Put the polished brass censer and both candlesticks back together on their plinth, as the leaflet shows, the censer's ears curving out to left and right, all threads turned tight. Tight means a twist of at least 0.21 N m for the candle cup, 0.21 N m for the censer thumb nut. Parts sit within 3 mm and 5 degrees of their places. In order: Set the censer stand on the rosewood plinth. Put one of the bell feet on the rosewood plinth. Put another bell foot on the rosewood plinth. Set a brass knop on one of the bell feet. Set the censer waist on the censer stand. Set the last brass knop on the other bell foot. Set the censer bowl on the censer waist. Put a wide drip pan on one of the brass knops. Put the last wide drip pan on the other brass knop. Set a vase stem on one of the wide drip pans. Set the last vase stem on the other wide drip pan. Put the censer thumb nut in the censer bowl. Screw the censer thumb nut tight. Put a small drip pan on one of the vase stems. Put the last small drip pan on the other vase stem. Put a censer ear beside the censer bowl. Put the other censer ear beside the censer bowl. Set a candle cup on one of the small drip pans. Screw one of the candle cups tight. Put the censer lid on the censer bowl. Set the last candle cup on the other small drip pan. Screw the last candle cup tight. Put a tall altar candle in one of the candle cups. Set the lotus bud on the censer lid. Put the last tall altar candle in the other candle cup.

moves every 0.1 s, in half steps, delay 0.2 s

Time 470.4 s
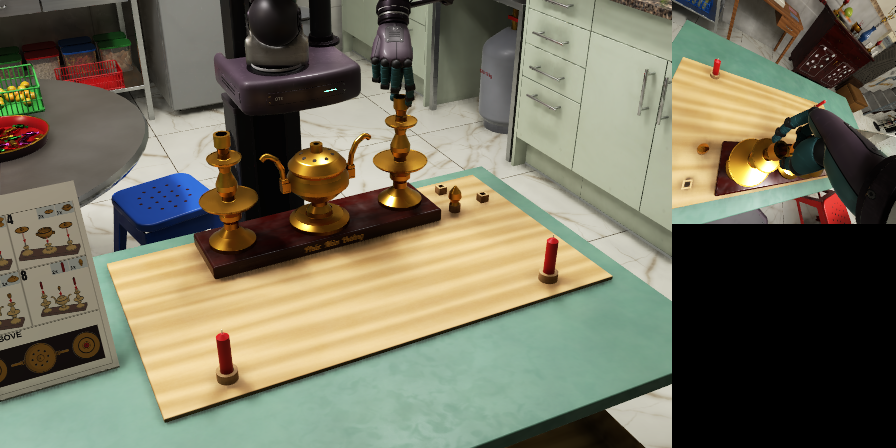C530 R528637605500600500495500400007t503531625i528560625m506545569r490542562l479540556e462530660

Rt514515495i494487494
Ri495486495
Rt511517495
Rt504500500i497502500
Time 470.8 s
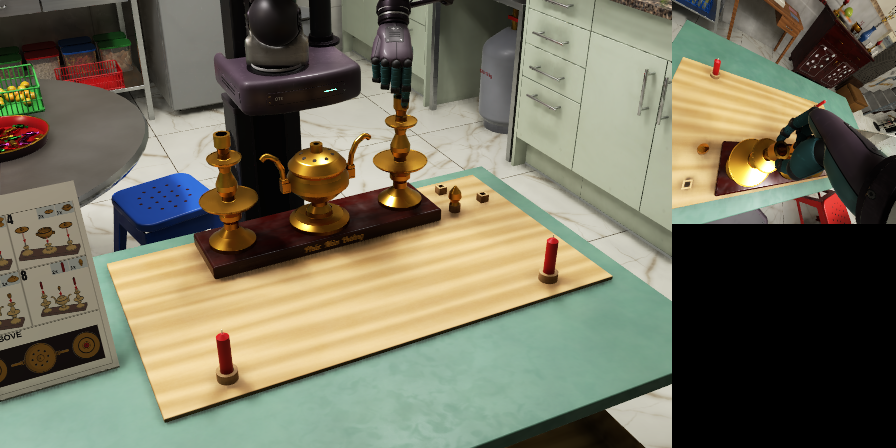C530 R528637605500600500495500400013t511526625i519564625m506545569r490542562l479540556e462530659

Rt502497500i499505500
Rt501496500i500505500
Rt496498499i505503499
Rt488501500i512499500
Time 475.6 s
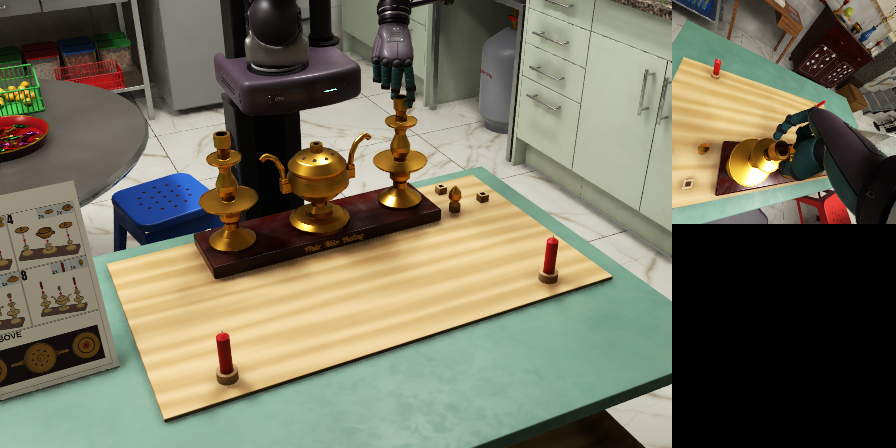C530 R528637605500600500495500400009t498529624i532562625m506545569r490542562l479540556e462531659

Rt514509500i493489497
Ri493490496
Rt514509498i493490495
Rt514510497i492490494
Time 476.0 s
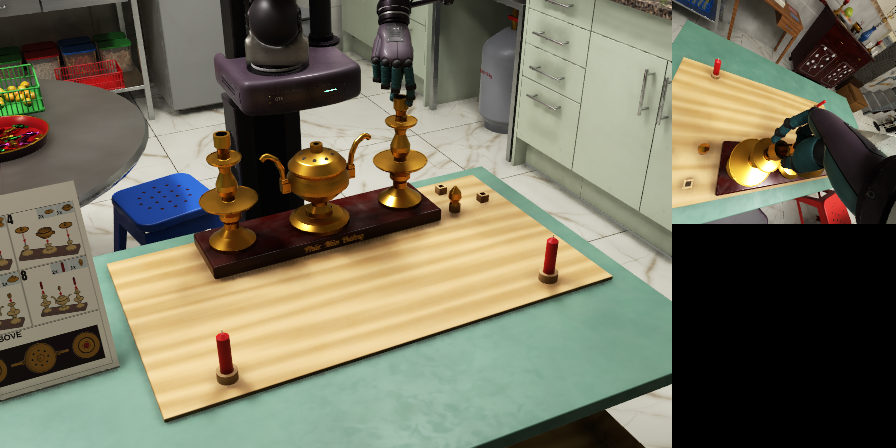C530 R528637606500600500495500400004t501533625i530558625m506545569r490542562l479540556e462530659

Rt514511496i492489494
Rt514513496i493488495
Rt513515495i493487495
Rt512516495
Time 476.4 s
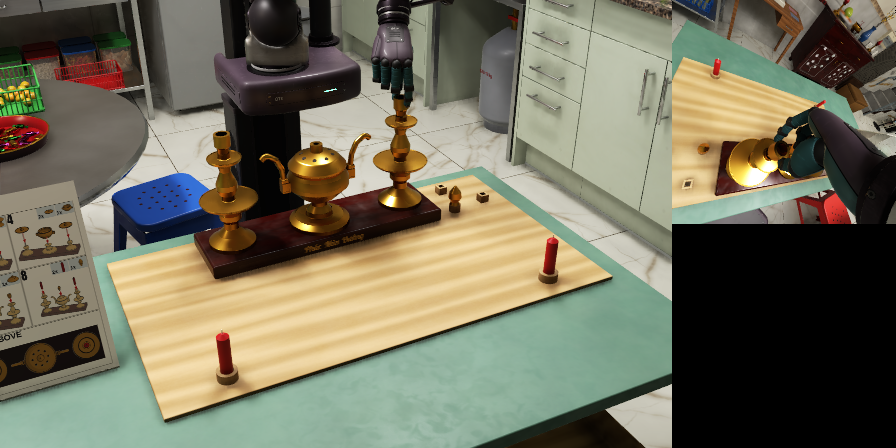C530 R528637605500600500495500400010t506528625i524562625m506545569r490542562l479540556e462531659

Rt511517495
Rt504500500i497501500
Rt502497499i498504500
Rt501496500i498505500
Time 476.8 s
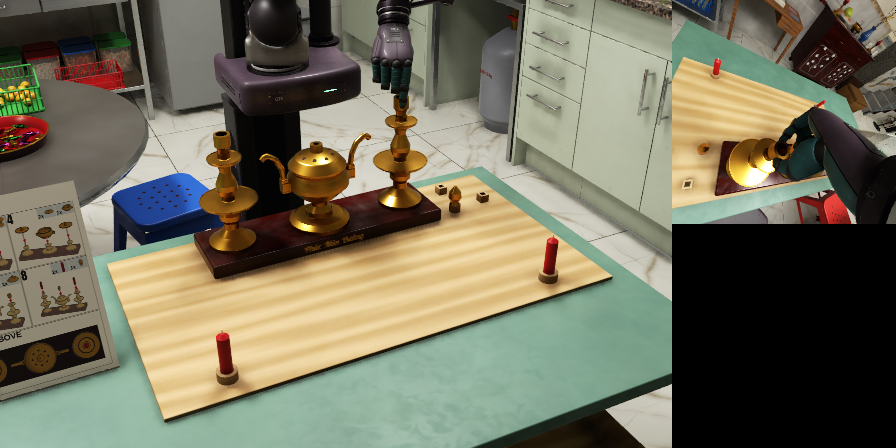C530 R528637605500600500495500400013t514526625i517564625m506545569r490542562l479540556e462531659

Rt497497500i503503500
Rt490500500i510500500
Rt484505500i516495500
Rt484509500i515492500
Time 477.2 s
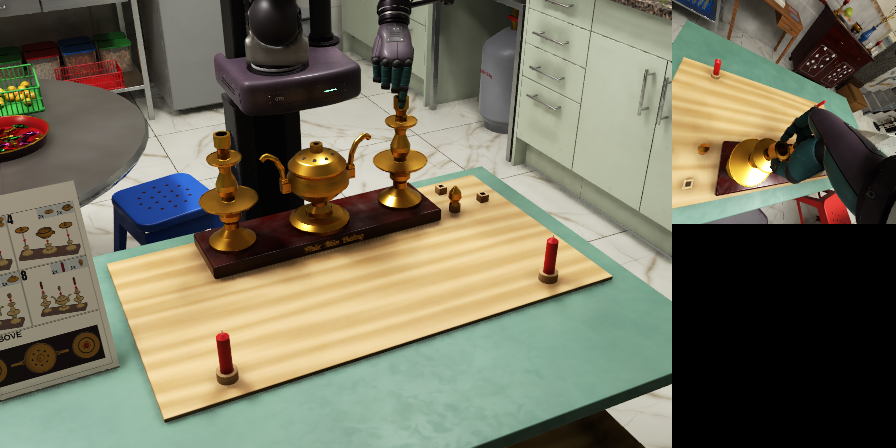C530 R528637605500600500495500400020t514522625i517569625m506545569r490542562l479540556e462531659

Rt491510499i507491499
Rt502513499i498488498
Rt511515498i492486496
Rt513514498i492486495
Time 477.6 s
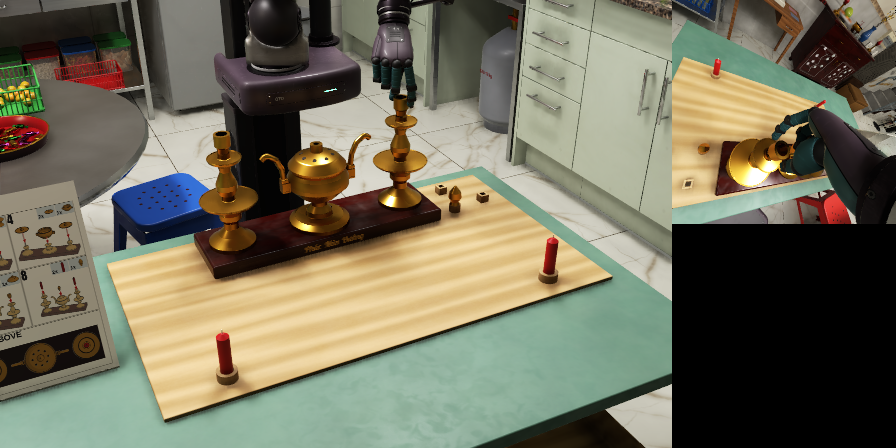C530 R528637605500600500495500400007t497531624i532561625m506545569r490542562l479540556e462531659

Rt514509499i493490496
hold
Rt514509498i492490495
Rt514511497
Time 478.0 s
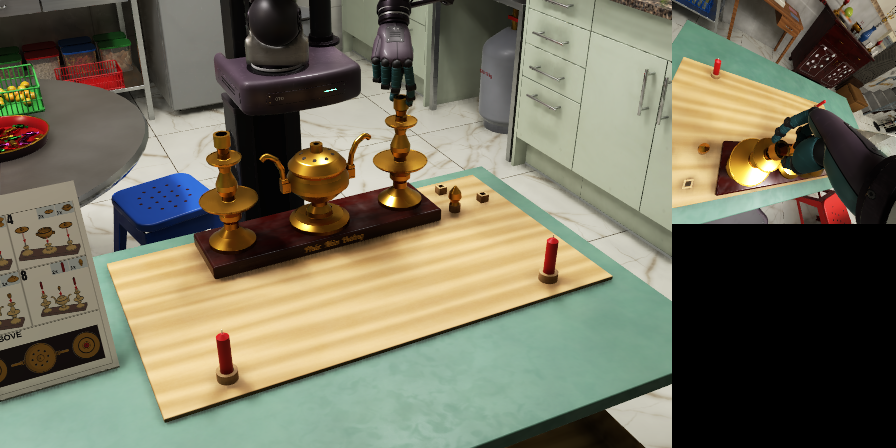C530 R528637606500600500495500400004t501533624i529559625m506545569r490542562l479540556e462530659

Rt514512496i492488495
Rt514513496i493488495
Rt514515495i494487495
Ri496486495
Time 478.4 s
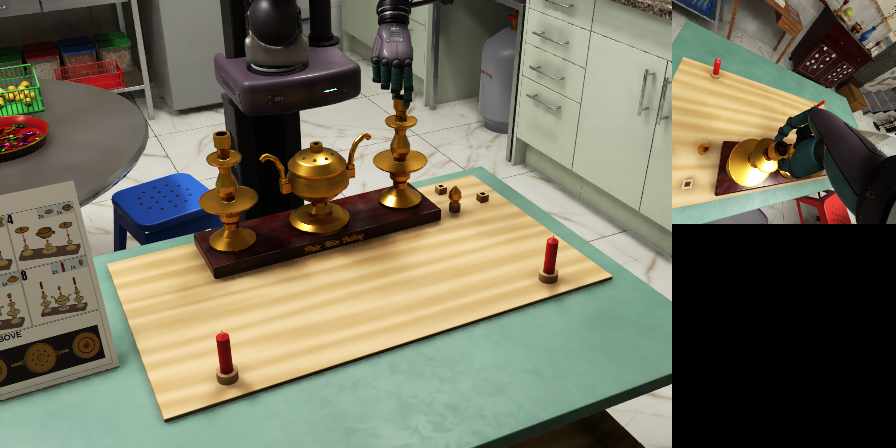C530 R528637605500600500495500400011t507528624i523563625m506545569r490542562l479540556e462531659

Rt510517495
Rt503498500i497503500
Rt502496500i499505500
Rt499496500i501505500
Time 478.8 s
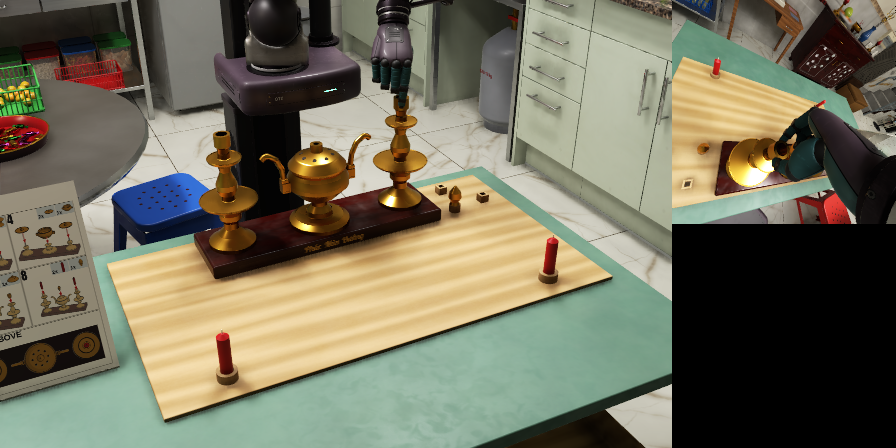C530 R528637605500600500495500400014t515526625i515565625m506545569r490542562l479540556e462531659

R498500500t492499500i507502500
Rt485503500i513497500
Rt483508500i516492500
Rt488509500i511491500
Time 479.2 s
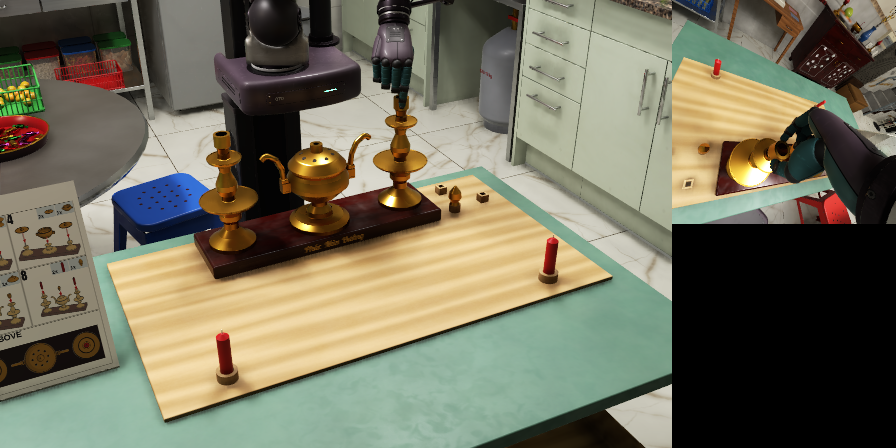C530 R528637605500600500495500400019t512523625i519569625m506545569r490542562l479540556e462531659

Rt498511499i503490499
Rt508514499i494487497
Rt512515498i491485495
Rt514509499i493489496
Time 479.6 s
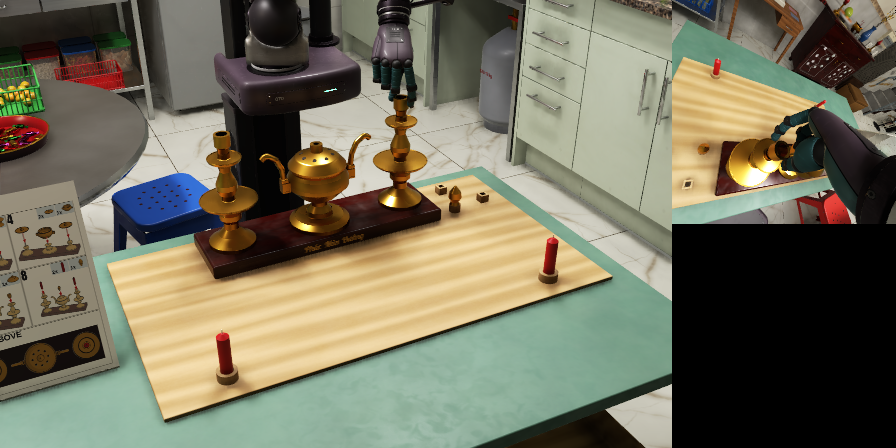C530 R528637605500600500495500400006t498531625i532560625m506545569r490542562l479540556e462531659

hold
Rt514509498i493490495
Rt514511497i492490495
Rt515512497i492489495
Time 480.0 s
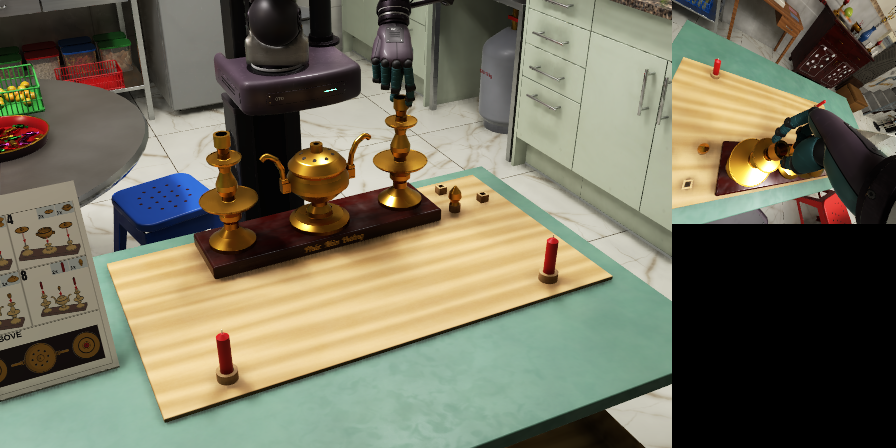C530 R528637605500600500495500400005t502531625i529558625m506545569r490542562l479540556e462531659

Rt515513496i493488495
Rt514515495i494487495
Ri495486495
Rt510517495
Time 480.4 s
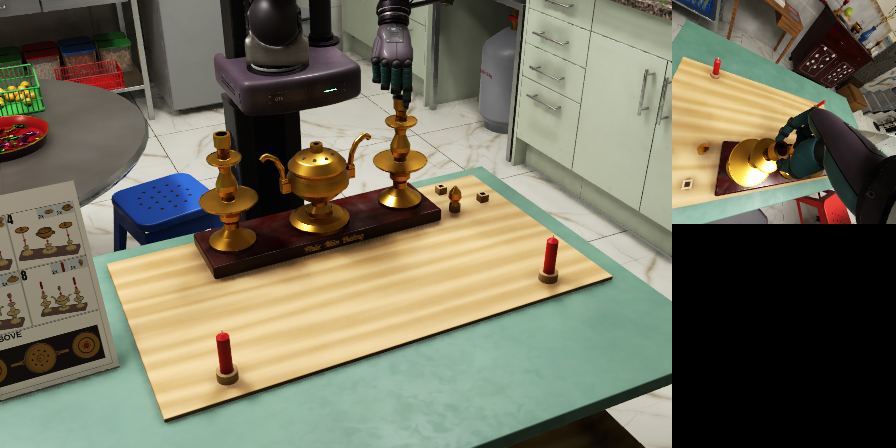C530 R528637605500600500495500400012t509527625i522563625m506545569r490542562l479540556e462531659

Rt504500500i497502500
Rt503497500i498505500
Rt501496499
Rt496498499i504503499
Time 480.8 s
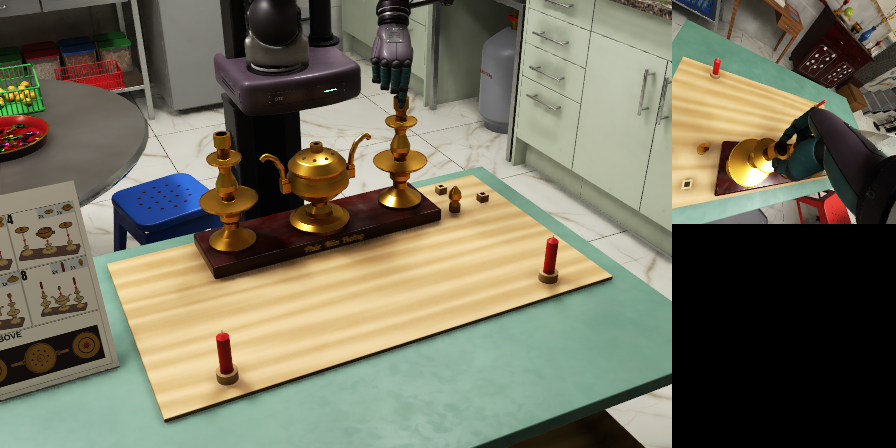C530 R528637605500600500495500400015t515525625i516565625m506545569r490542562l479540556e462531659

Rt488501500i511499500
Rt483506500i516495500
Rt485509500i514492500
Rt494511499i507491499
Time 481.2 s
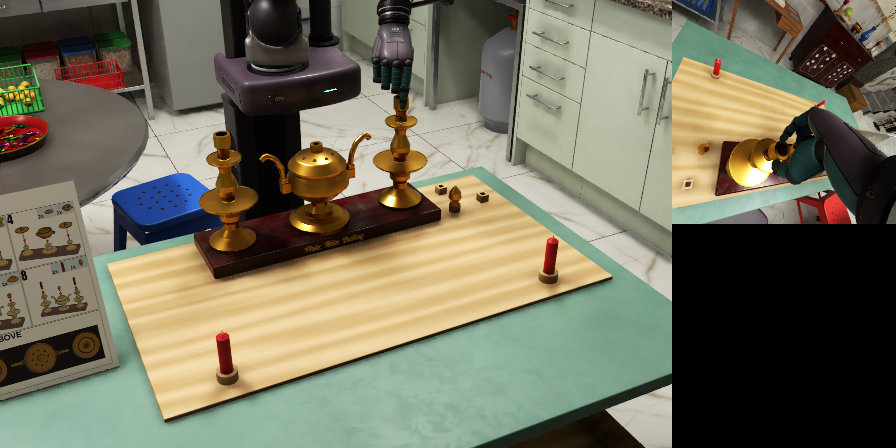C530 R528637605500600500495500400019t511522624i519569625m506545569r490542562l479540556e462531659

Rt504513500i497488498
Rt511515499i491485496
Rt514510500
Rt514509499i494490496
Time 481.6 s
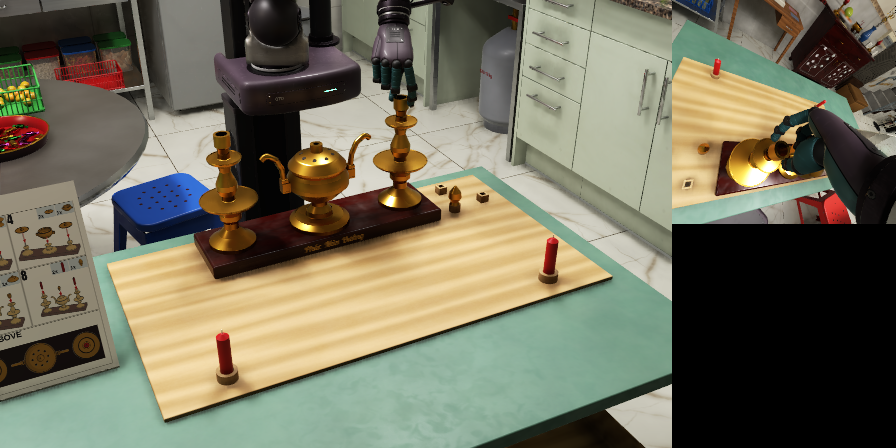C530 R528637605500600500495500400004t499533624i532559624m506545569r490542562l479540556e462531659

Ri494490496
Rt514511497i493489495
Rt514512497i492489495
Rt514513496i492489495
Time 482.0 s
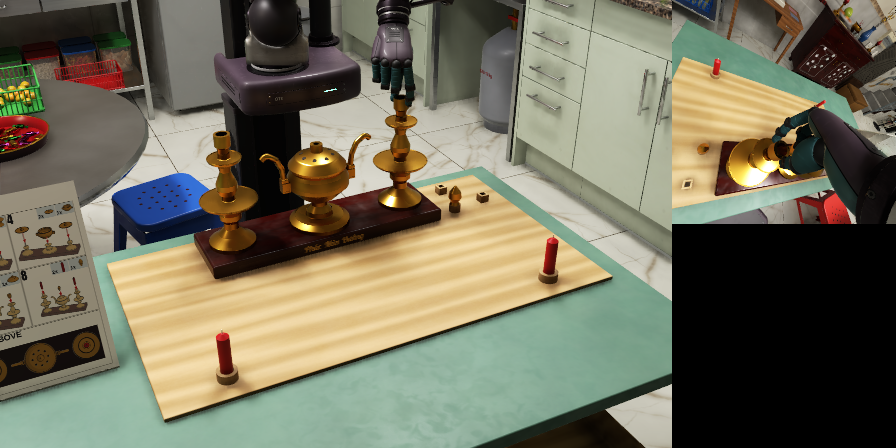C530 R528637605500600500495500400006t503531625i529559625m506545569r490542562l479540556e462531659

Rt514514495i493488494
Rt513516495i494487495
Rt511517495
Rt505500499i496501500
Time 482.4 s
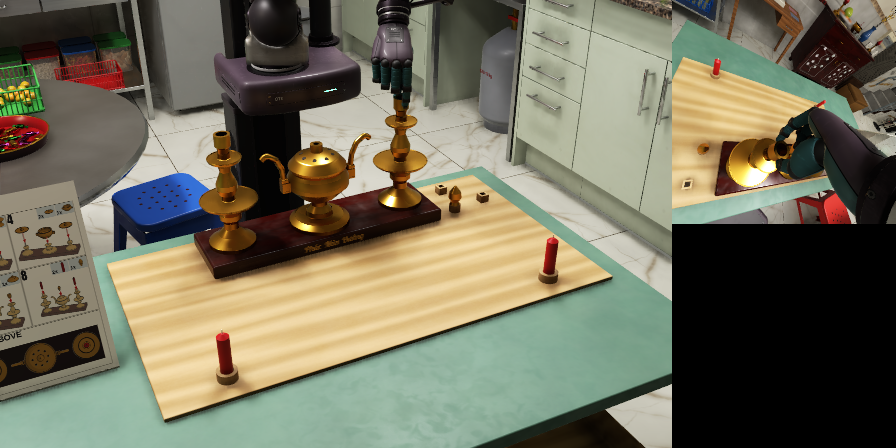C530 R528637605500600500495500400012t509527625i521563625m506545569r490542562l479540556e462531659

Rt503498499i498503500
Rt502496499i499505500
Rt498498500i502504500
Rt491500500i509501500
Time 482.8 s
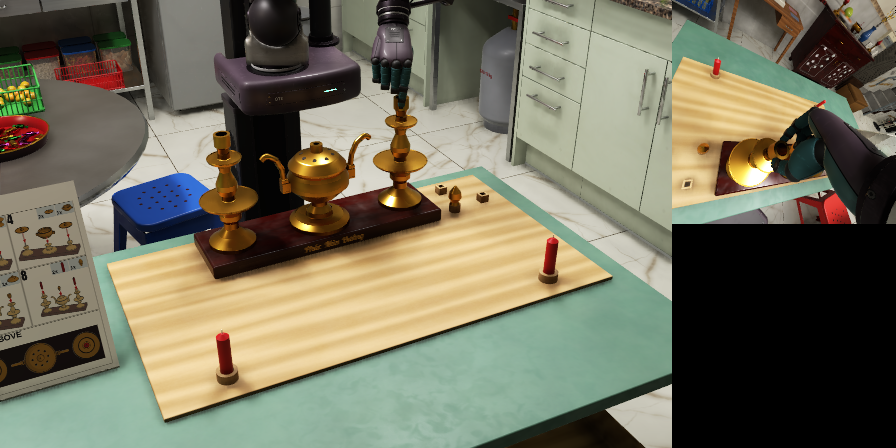C530 R528637605500600500495500400017t516524624i515567625m506545569r490542562l479540556e462531659

Rt484504500i514496500
Rt483508500i515492500
Rt490510500i509491500
Rt501512500i501489499
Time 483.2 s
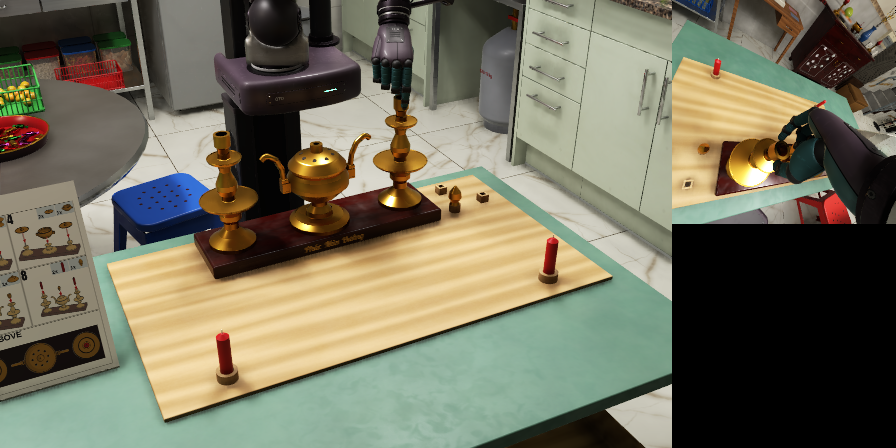C530 R528637605500600500495500400017t505524624i526567625m506545569r490542562l479540556e462531659

Rt510514499i494486496
Rt512515498i491485495
Rt514509499i493489496
Ri493490496
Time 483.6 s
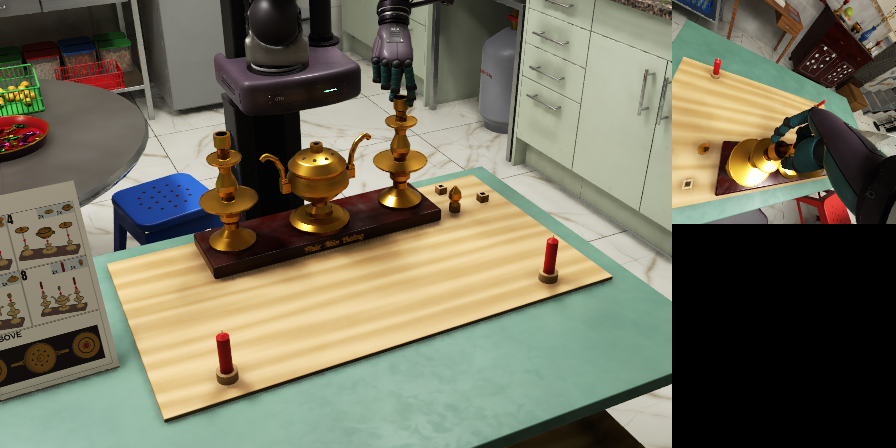C530 R528637605500600500495500400003t500534624i531557625m506545569r490542562l479540556e462531659

Rt514509498i492490495
Rt514511497i492490495
Rt514512496i492489494
Rt514514496i493488495
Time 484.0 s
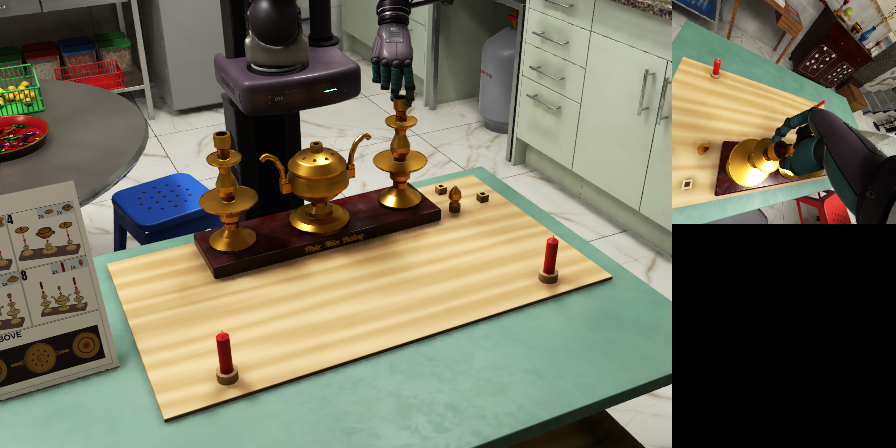C530 R528637605500600500495500400007t503530625i527560625m506545569r490542562l479540556e462531659

Rt514515495i494487495
Ri495486495
Rt510517495
Rt503499500i497502500
